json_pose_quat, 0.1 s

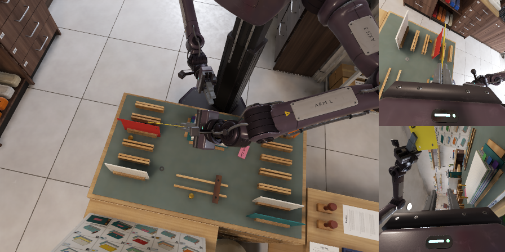R 301 100 123, 58 81 14, 16 5 -99, 26. L 504 133 243, 11 -71 -70, -76 -51 41, 1. Base. Camera 770 323 988, -34 -22 -91, -65 76 6
{"right": {"position": [0.301, 0.100, 0.123], "rotation": [0.704, -0.636, 0.168, -0.267], "gripper": 0.026}, "left": {"position": [0.504, 0.133, 0.243], "rotation": [0.330, 0.845, -0.368, 0.206], "gripper": 0.001}, "base": [0.000, 0.000, 0.000]}

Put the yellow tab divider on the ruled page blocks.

{"right": {"position": [0.306, 0.095, 0.131], "rotation": [0.728, -0.620, 0.119, -0.268]}, "left": {"position": [0.469, 0.149, 0.238], "rotation": [0.399, 0.836, -0.322, 0.194], "gripper": 0.000}}
